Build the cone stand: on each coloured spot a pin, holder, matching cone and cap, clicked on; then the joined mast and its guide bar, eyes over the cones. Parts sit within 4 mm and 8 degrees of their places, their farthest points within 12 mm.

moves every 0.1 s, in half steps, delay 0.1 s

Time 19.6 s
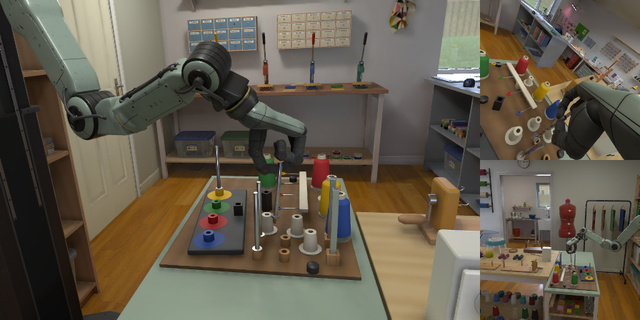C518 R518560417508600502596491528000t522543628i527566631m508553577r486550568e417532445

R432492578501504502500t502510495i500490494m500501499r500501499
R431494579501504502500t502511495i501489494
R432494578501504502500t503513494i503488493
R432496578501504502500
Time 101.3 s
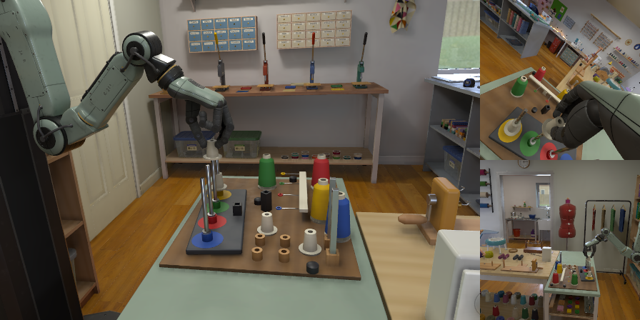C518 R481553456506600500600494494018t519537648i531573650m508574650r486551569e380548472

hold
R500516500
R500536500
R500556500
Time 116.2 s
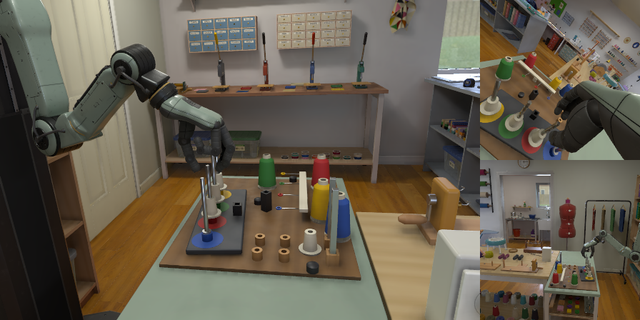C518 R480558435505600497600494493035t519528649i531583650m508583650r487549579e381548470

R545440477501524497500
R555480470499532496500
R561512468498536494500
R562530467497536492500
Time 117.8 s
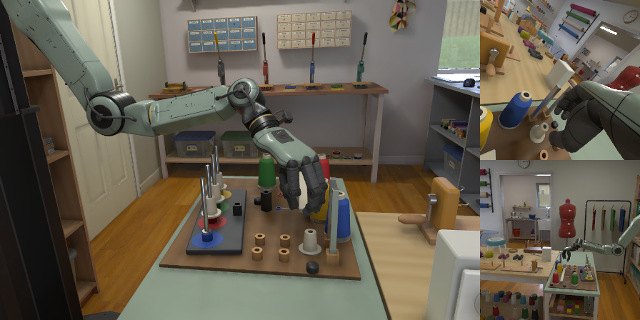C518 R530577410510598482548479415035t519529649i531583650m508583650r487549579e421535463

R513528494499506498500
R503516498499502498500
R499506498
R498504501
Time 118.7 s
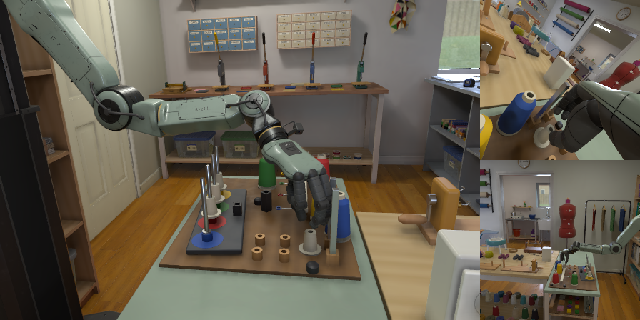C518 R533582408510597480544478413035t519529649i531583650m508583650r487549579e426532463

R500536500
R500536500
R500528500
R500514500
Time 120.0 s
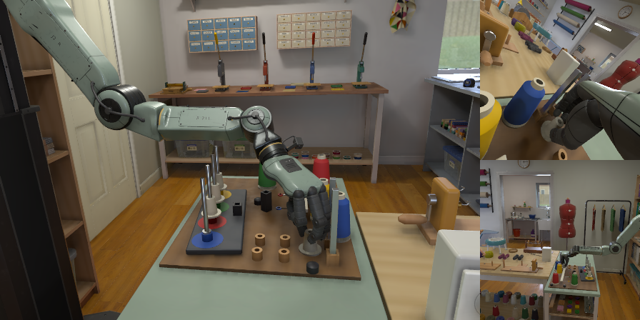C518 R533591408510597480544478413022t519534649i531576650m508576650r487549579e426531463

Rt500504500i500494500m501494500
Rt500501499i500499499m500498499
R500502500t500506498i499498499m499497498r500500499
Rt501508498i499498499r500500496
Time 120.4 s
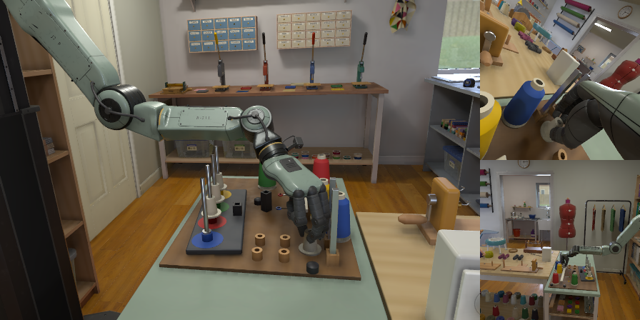C518 R533591408510597480544478413019t520535649i531573650m508572651r487549579e426531463

hold
Rr500500496
Rt500506499r500500497
Ri500496499r500500497
Rr500501497
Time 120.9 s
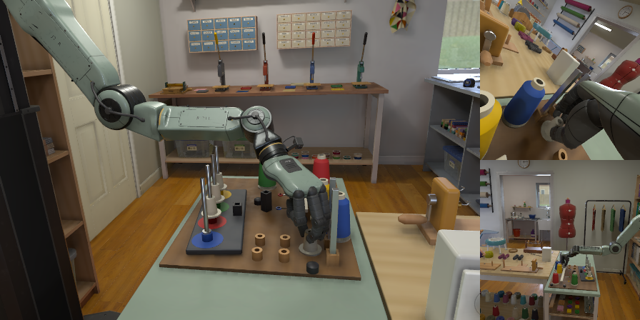C518 R533591408510597480544478413018t520536649i531574650m508572650r487549574e426531463

R498490501
R497474499r500501497
R491454501500498500500
R476438504500494500500
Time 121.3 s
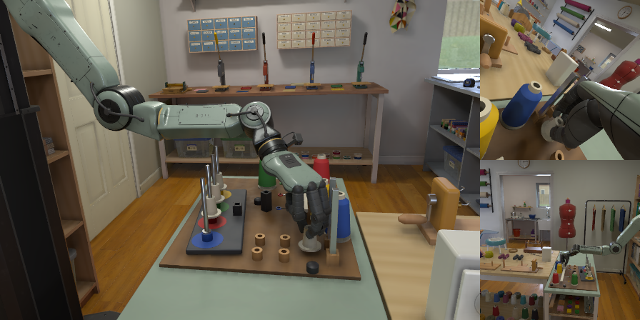C518 R532587408510597480544478413017t520536649i531573650m508572650r487550570e426532463

R463432506500490500500
R448440506500486500500
R440448507500484500500
R431452509499482503500
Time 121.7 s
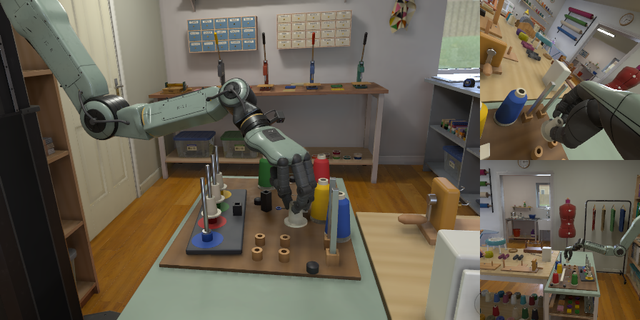C518 R523574410512597481551477417017t520536649i531573650m508572650r487550569e416537464

R425448510499480503500
R419446512500478500500
R413444514500476500500
R409440512501476502500
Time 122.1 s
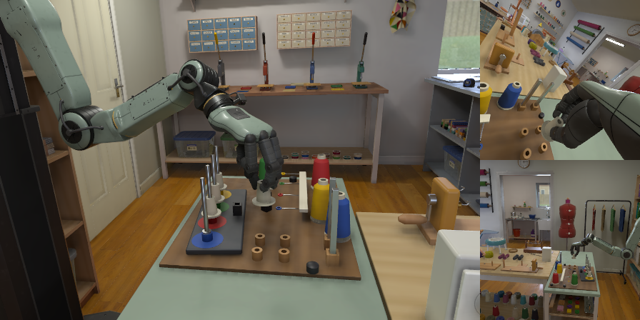C518 R507562412515597483564477426017t520536649i531573650m508572650r487550569e401544466

R409440512501476502500
R411442512501476502500
R417448513501476502500
R429464510501480502500
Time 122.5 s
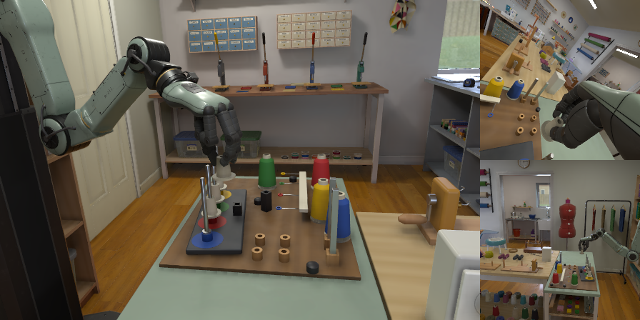C518 R487549415518597486576477439017t520536649i531573650m508572650r487550569e387547468

R453494506501488502500
R475518503501494502500
R491520501
R497510499
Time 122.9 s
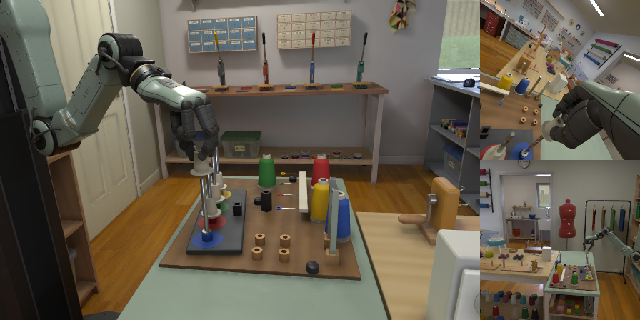C518 R478548416519597488581477446017t520536649i531573650m508572650r487550569e379548470

R500504500
R500502500
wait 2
Rt499506498i499497499r500501500
hold
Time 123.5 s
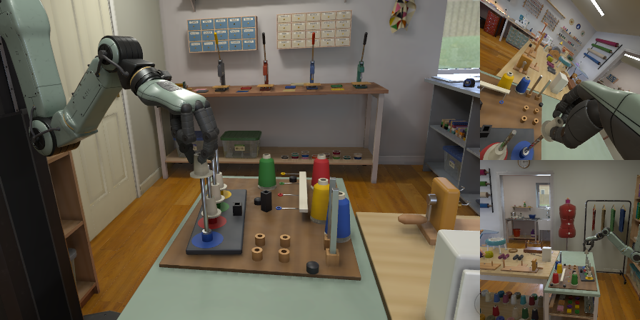C518 R478549416519597488581478446017t520536649i531573650m508572650r487550569e378548471

hold
hold
R500504500503498501500
R500508500
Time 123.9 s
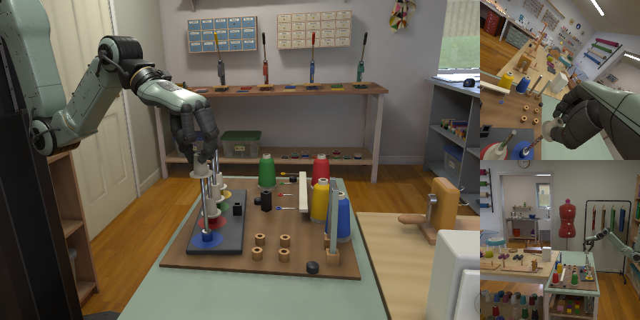C518 R478549416519597488581478446018t519536648i531573650m508572650r487551569e378548471

R500508500503500501500
R500508500
R500510500
R500512500
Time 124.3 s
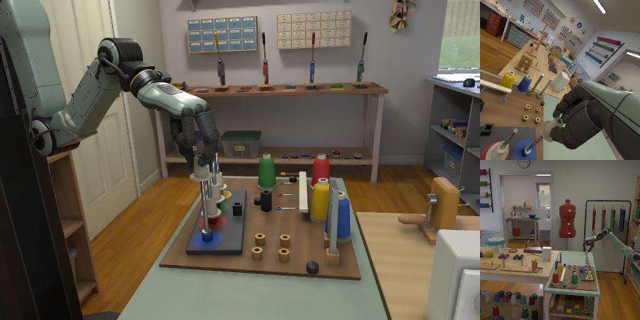C518 R478551416518598490581479446018t519536648i531573650m508572650r487551569e378548471

R501510502
R500506500
R500504500
hold
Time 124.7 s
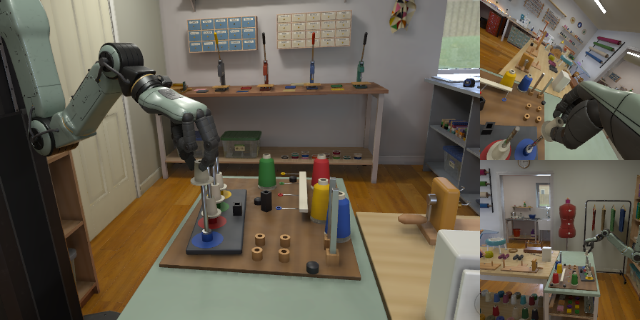C518 R478553416518598490581479446018t519536648i531573650m508572650r487551569e377548471

hold
hold
R500516500
R500534500
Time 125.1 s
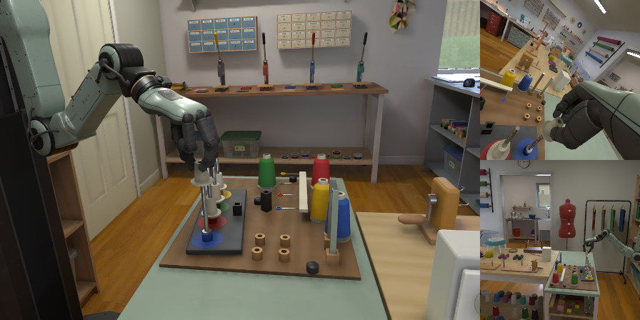C518 R478553416518598490581479446018t519536648i531573650m508572650r487551569e377549472

R500556500
R500574500
R500582500
R500580500
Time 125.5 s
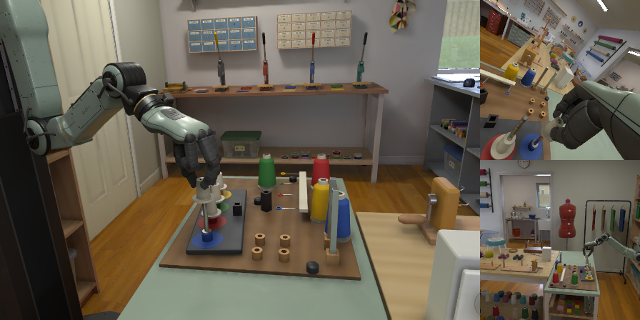C518 R478565416518598490582479446018t519536648i531573650m508572650r487551569e372549474

R500566500
R500550500
R500532500
R500516500
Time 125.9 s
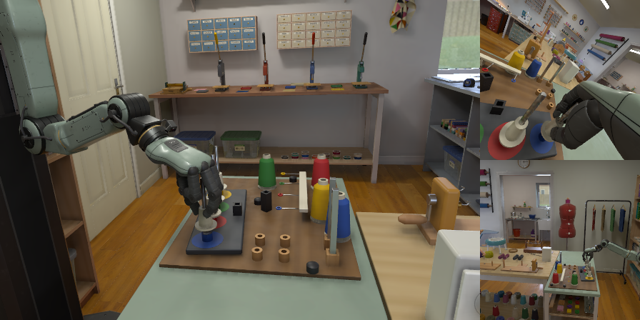C518 R478580416518598490582479446018t519536648i531573650m508572650r487551569e368549477

R500506500
hold
hold
Rt500505499i500498499m500498499
Rt500502500i500499500m500499500
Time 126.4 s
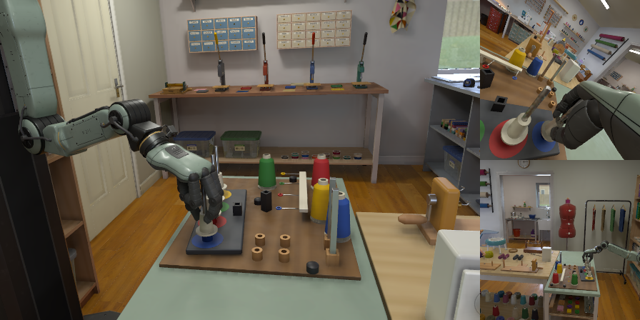C518 R478582416518598490581479446017t519536648i531573650m508572650r487551569e368549477

Rt500499500i500501500m500501500
hold
Rt500499500i500501500m500501500
Rt500499500i500501500m500501500
Rt500496500i500503500m500503500
Rt500492500i500508500m500509500r500499503
Rt500490500i500511500m500512500r500499506
Rt500490500i500512500m500513500r500499507
Rt500490500i500511500m500511500r500499506
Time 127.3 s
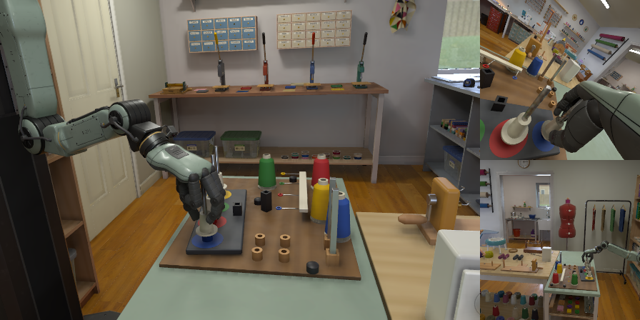C518 R478582416518598490581479446035t519528649i531581650m508582650r487550572e368549477

Rt500494500r500499504
Ri500504500r500499503
hold
R500496500
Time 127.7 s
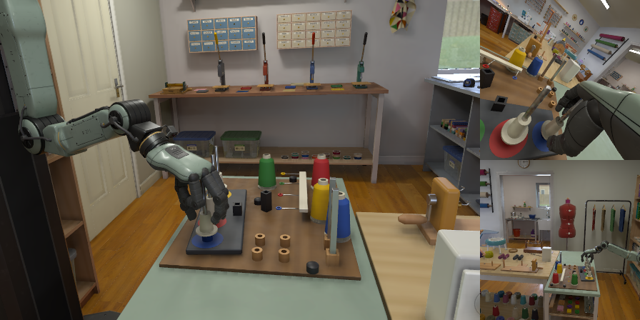C518 R478582416518598490581479446054t519519649i531592650m508592650r487549579e368549477

R500482500
R504462502
R516438506500498500500
R534424511499494503500
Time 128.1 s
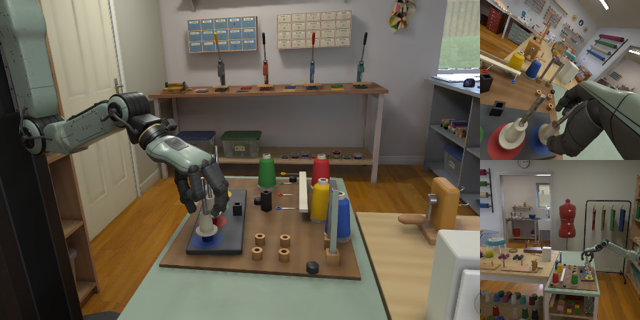C518 R479576416518598490582479446055t519519649i531593650m508593650r487548579e368549476

R558430518501490504500
R581448527503488505500
R596472531503488505500
R602488532502486503500
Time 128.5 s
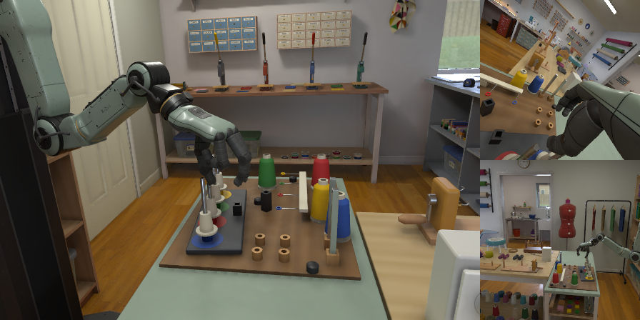C518 R493563421516598492586482452055t519519649i531593650m508593650r487548579e382548470

R601496535502484503500
R601500535502484503500
R601502535502484503500
R604500535502484503500
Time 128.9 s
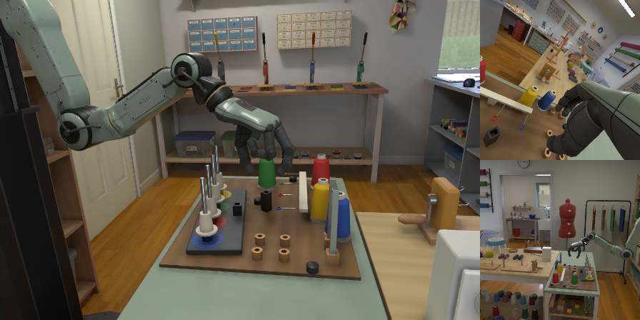C518 R515562430513599495592486462055t519519649i531593650m508593650r487548579e400544465

R603500534502486503500
R602502532501486504500
R592508531499486503500
R580514528501488502500
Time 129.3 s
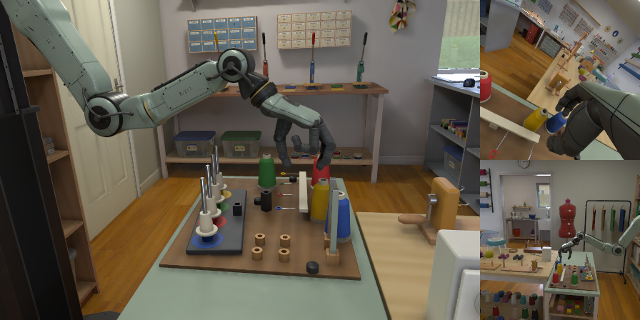C518 R537563438509600497596491472055t519519649i531593650m508593650r487548579e420535463

R550524517502492499500
R523530506
R506526501
R500514500
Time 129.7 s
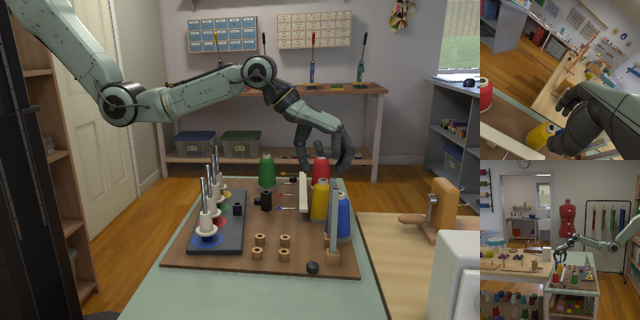C518 R547568441508600498597492477055t519519649i531593650m508593650r487548579e429529463

R499506498500500500500
R499504498
hold
hold
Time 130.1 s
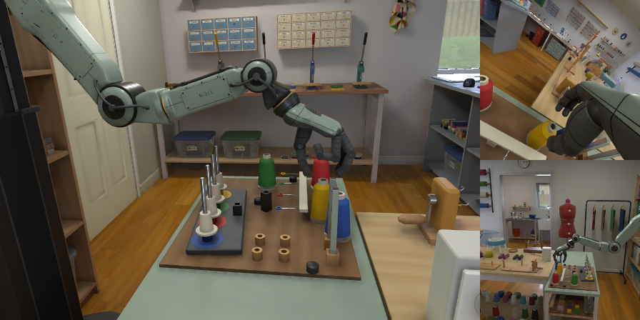C518 R547569441508600498597492477055t519519649i531593650m508593650r487548579e429529463

hold
R500512500
R500526500
R500540500
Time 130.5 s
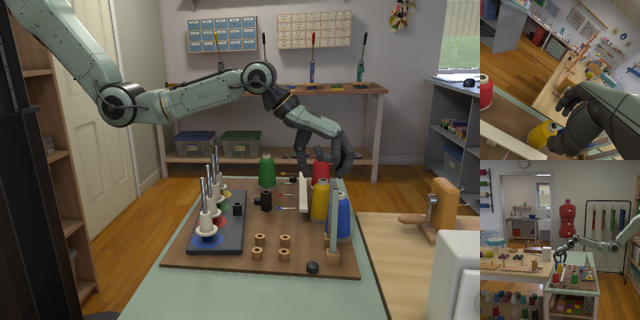C518 R547571441508600498597491477055t519519649i531593650m508593650r487548579e428530463

R500544500
R500542500
R500534500
R500522500
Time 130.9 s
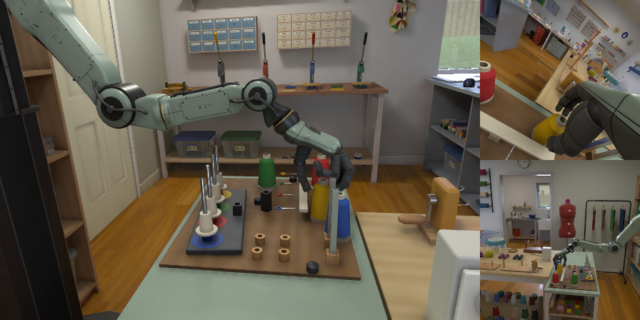C518 R547580441508600498597492477055t519519649i531593650m508593650r487548579e428530463

R500512500
hold
hold
hold
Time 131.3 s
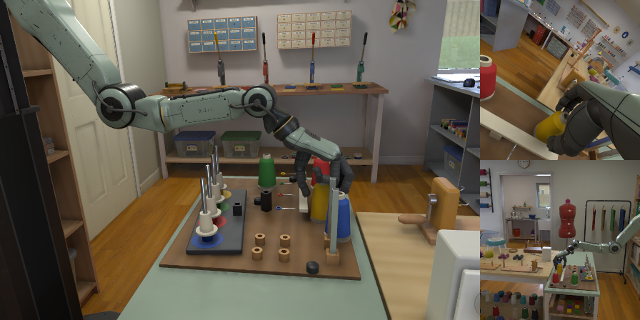C518 R547582441508600498597491477055t519519649i531593650m508593650r487548579e427530463

hold
Rt500503500i500498500m500498500
Rt500506500i500495500m500495500
Ri500495500m500495500
Rt500505500i500495500m500495500
Rt500504500i500495500m501495500
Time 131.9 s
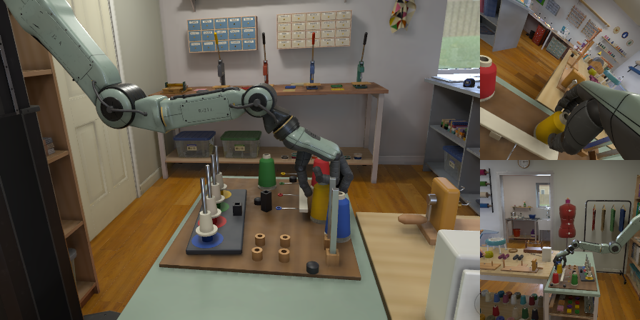C518 R547582441508600498597491477045t519524649i531588650m508588650r487548579e427530463

Rt500504500i500494500m501495500
Rt500504500i500494500m500495500
Rt500501500i500499500m500499500
Rt501506499i499498499m500498499r500500498
Rt501511498i499496499m500496498r500500496
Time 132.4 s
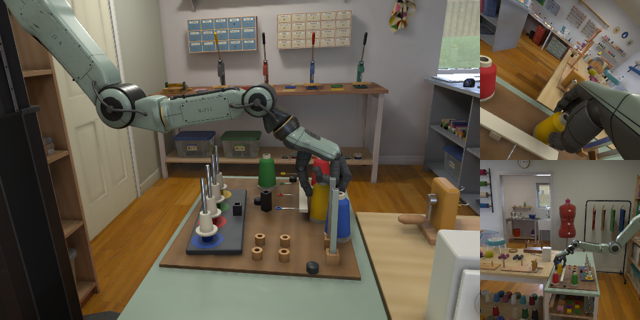C518 R547582441508600498597491477039t519525649i531583650m508583650r487548579e427530463

Rt501512498
Rt501512498i499493499m500494498r500500496
Rt501512498r500500497
Rr500500497
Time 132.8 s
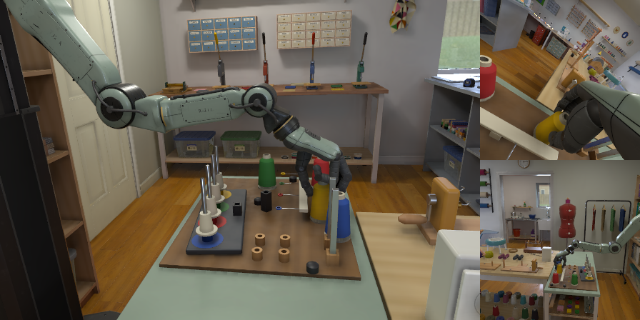C518 R547582441508600498597491477037t519527649i531584650m508584650r487549575e427530463

Rr500501497
R500498500
R500482500r500501497
R500460500
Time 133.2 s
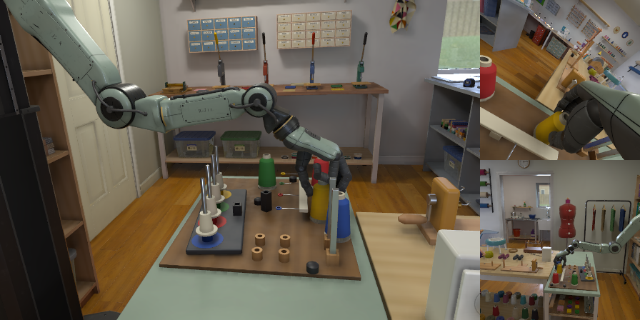C518 R547582441508600498597491477037t519527649i531583650m508583650r487549571e427530463

R498432501r500501497
R497408502
R487398506
R476398514500498500500r500501499
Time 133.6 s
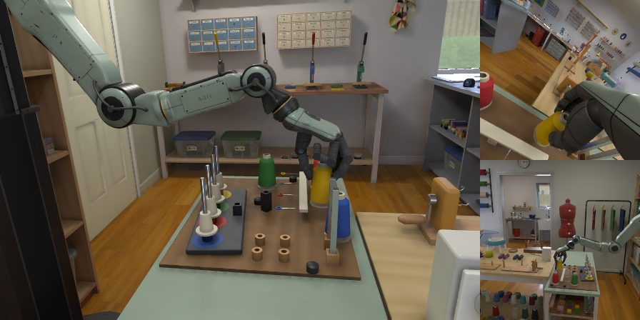C518 R546572441509600498597491477037t519527649i531583650m508583650r487550569e428530463

R457408525500496500500
R436422534501494502500
R419446544501494502500
R409466548501492502500
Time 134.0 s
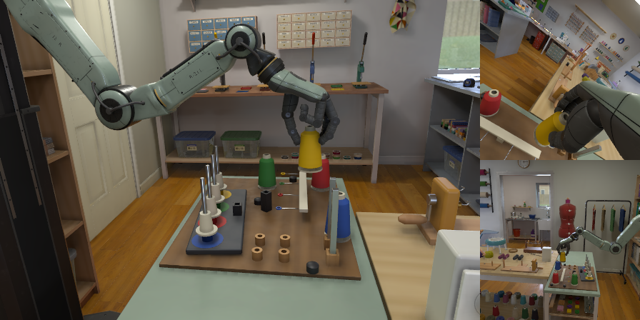C518 R537549446510600498597490480037t519527649i531583650m508583650r487551567e425532464

R404478551499492503500
R404484554501492504500
R404486554502492503500
R404486554501492502500
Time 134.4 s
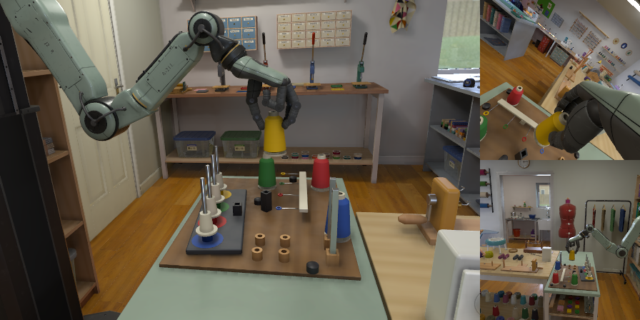C518 R517543456510599498598490485037t519527649i531583650m508583650r487551567e412539469

R403488552501492502500
R404488551502492503500
R410488550501492504500
R421490544499492503500
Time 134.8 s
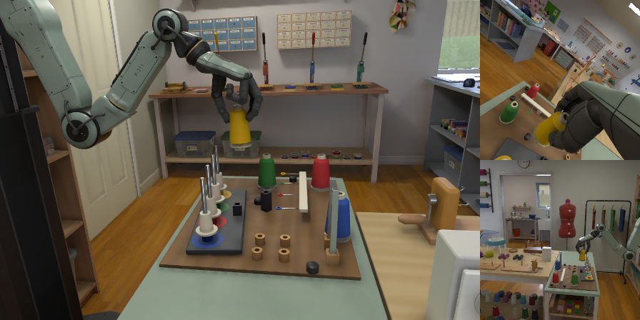C518 R496539467510599499599490490037t519527649i531583650m508583650r487551567e398545473

R442502532
R463512520
R482514510502498503500
R494510502
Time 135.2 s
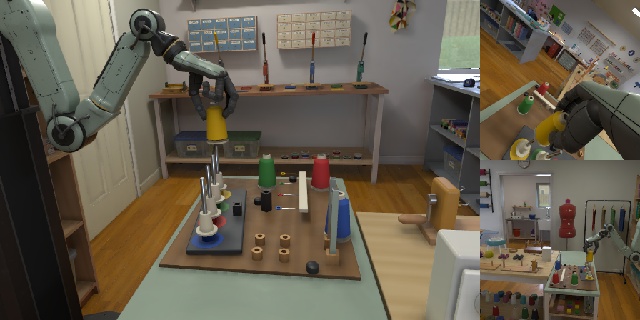C518 R482539474510600499599490494037t519527649i531583650m508583650r487551567e387547475

hold
hold
hold
hold
